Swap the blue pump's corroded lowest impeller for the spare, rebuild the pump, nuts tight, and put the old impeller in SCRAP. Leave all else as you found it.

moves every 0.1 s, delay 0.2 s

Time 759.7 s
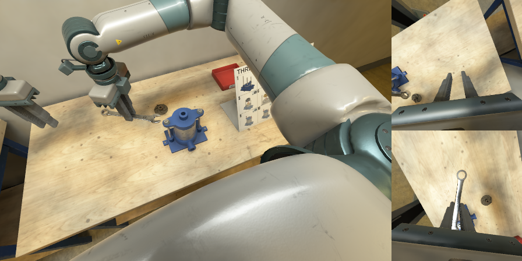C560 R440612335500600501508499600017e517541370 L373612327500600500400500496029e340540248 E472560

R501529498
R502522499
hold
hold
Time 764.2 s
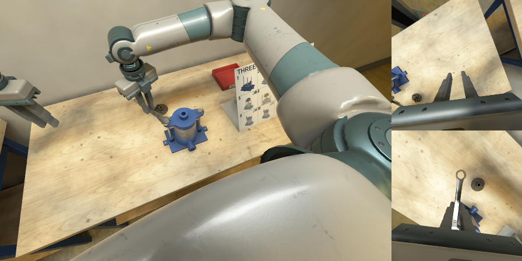C560 R451625354499600500568501574018e535551373 L374612327500600500400500496029e341540249 E472560

R527498514501533499500
R526498511501531499500
R524498509501527499500
R521499506500523499500
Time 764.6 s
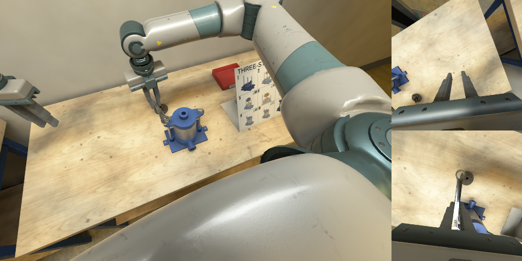C560 R457625359499600500589501545018e542550374 L374611327500600500400500496029e341540249 E472560

R519499505500518498500
R516499503500515498500
R513499502
hold
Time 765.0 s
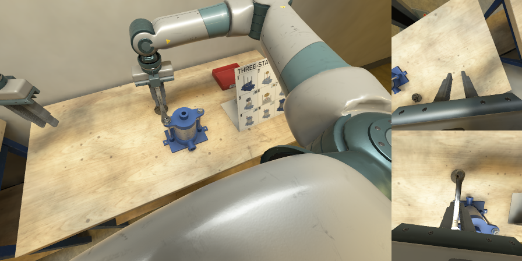C560 R462625361498600500597502523018e548550374 L374611327500600500400500496029e341540249 E472560

hold
hold
R509498501501504498500
R511498501501506498500
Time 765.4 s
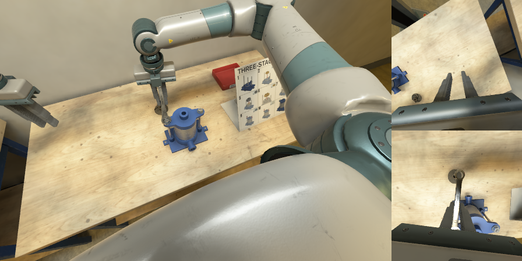C560 R464625361499600500599501517018e549551374 L374611327500600500400500496029e341540249 E472560

R512499501500508498500
R514499501500510498500
R514499501500511498500
R515499501500511498500
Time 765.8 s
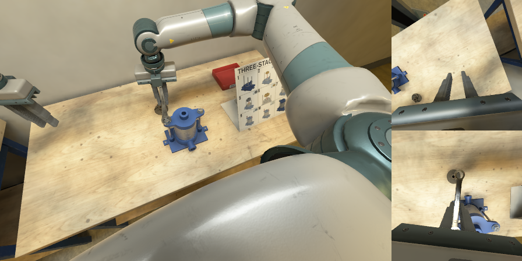C560 R464625361499600500599501513018e550550374 L374611327500600500400500496029e341540249 E472560

R515499501500511498500
R515499500500511498500
R516499500500511498500
R516499500500511498500
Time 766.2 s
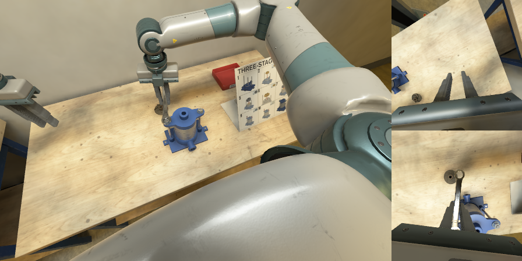C560 R466625362498600500600502504019e552551374 L374611327500600500400500496029e341540249 E472560

R516499500500511498500
R516499499500511498500
R516499499500511497500
R516499499500511497500
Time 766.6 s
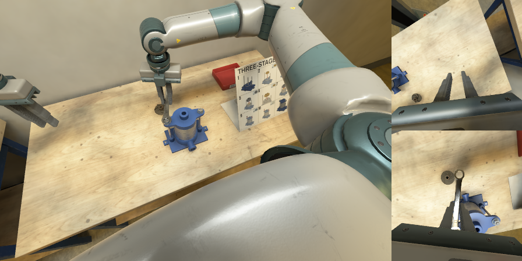C560 R468625362498600500600502495019e555551373 L374611327500600500400500496029e341540249 E472560

R516499498500511497500
R517499498500511497500
R517499498500512497500
R517499497500512498500
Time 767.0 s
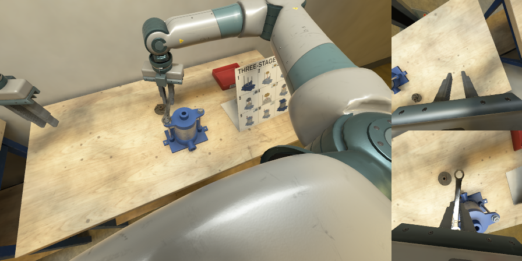C560 R470625362498600501599502487019e556551373 L374611327500600500400500496029e341540248 E472560

R517499497500511498500
R517499497499511498500
R517499497499511497500
R517499496499511497500
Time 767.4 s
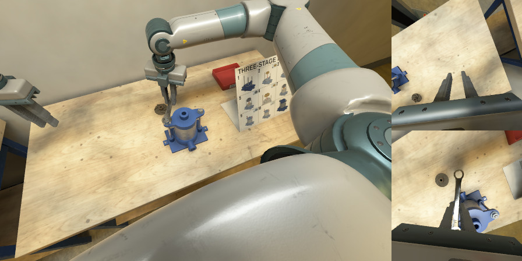C560 R472625361497600501597503477019e559551373 L374611327500600500400500496029e341540248 E472560

R517499496499511497500
R517499495499511497500
R518499495499511497500
R518499495499512496500
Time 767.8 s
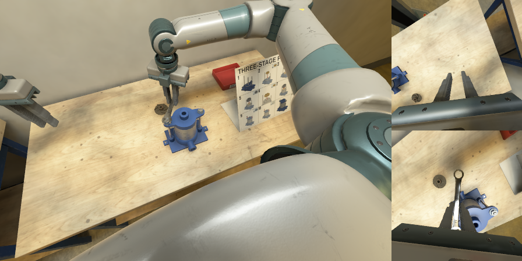C560 R474625361497600501595503469019e561552373 L374611327500600500400500496029e341540248 E472560

R520499494499512496500
R522499493499512496500
R504498498500499500500
hold
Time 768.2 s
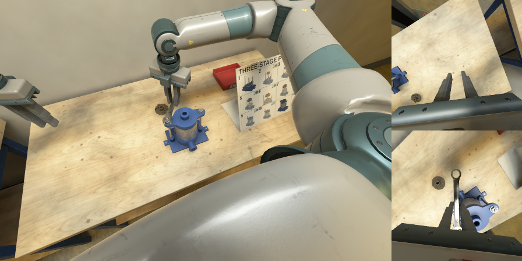C560 R475625361496600502592505460022e564552372 L375611327500600500400500496029e342540248 E472560

hold
hold
hold
hold
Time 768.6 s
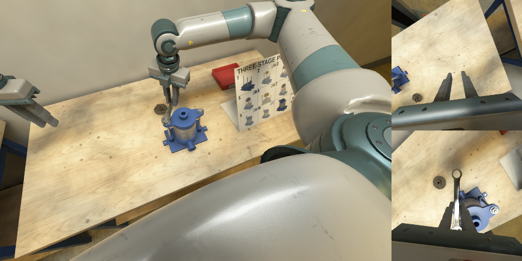C560 R473625361494600502593506464021e562552372 L374611327500600500400500496029e340540248 E472560

R505498499499497496500
R503498499498492494500
R500498500498488494500
R498498500499487496500
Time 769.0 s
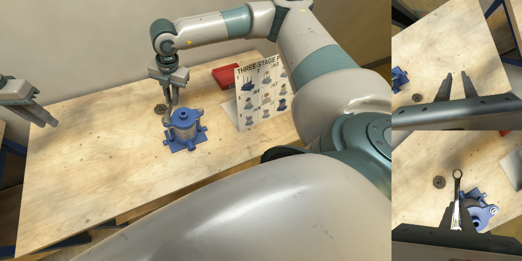C560 R473625361496600502594504467020e561552373 L374611327500600500400500496029e340540248 E472560

R497499502500490498500
R497499505
R498499510
R499497515
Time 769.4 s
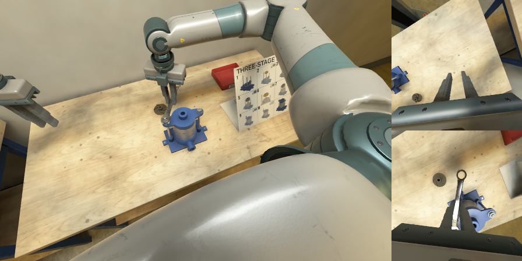C560 R472624362501600500598499479017e556551373 L374611327500600500400500496029e340540249 E472560

R500488513500496501500
R502479509500490501500
R506476506500473500500
R510480506500455500500
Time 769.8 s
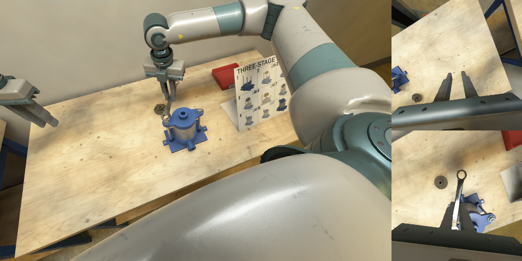C560 R472623366500600500598500482017e556551373 L374611327500600500400500496029e340540249 E472560

R512487507500441500500e510489500
R513494508500436500500 Le501501503
R511504507500443500500e509499499
R509512505500455499500
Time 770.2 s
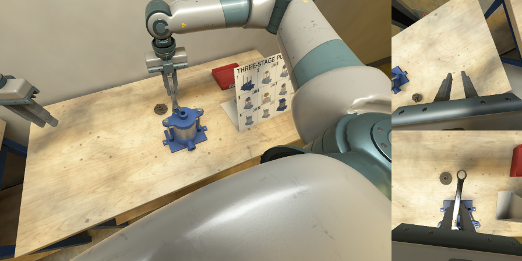C560 R474617369500600500595500530017e559546374 L374610327500600500400500496029e340539249 E472560

R507519503500472499500
R504519501
R502513500500494500500
R501507499
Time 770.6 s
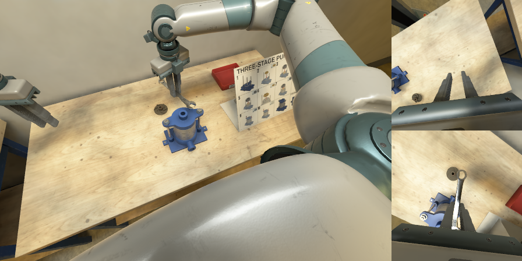C560 R477622370501600500571499570017e561548373 L373611327500600500400500496029e340540249 E472560

hold
hold
hold
hold
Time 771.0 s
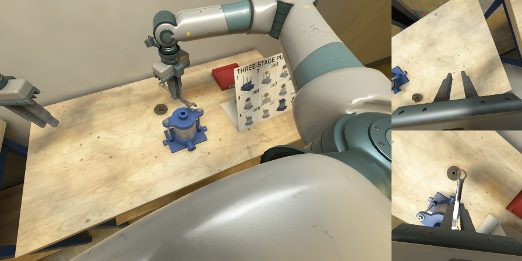C560 R477625370501600500569500573017e562550373 L374611327500600500400500496029e340540249 E472560

hold
R500498499
R499498498
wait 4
R502499499
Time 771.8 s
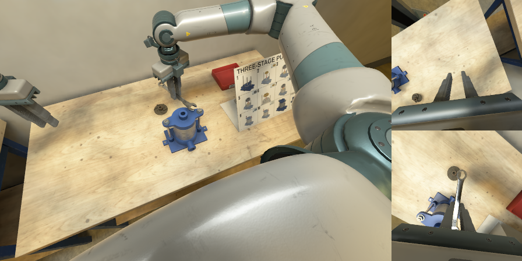C560 R477624370501600500569499573017e561550373 L374611327500600500400500496029e340540249 E472560

R504498499500501501500
R506497499
R508497498
R508498497500501500500
R508499497500501500500
R508500496
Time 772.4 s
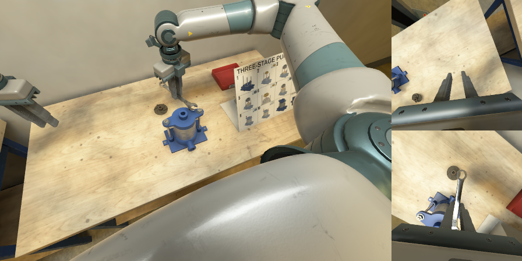C560 R478624370500600500569500572017e563550373 L374611327500600500400500496029e340540249 E472560

R508501496
R507501495
R507500496
R507500496
